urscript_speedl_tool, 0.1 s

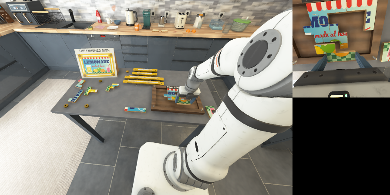R 250 520 395, -1 100 0, 100 1 -8, 88. Base. Head 9 50. Camera 594, 0 77 64, 100 0 0

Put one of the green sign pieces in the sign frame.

speedl(in_tool([-0.003, 0.018, 0.066, 0.00, 0.00, 0.00]), a=5)
rq_move(73)
set_base([0.000, 0.000, 0.00])
set_head([0.00, 0.00])
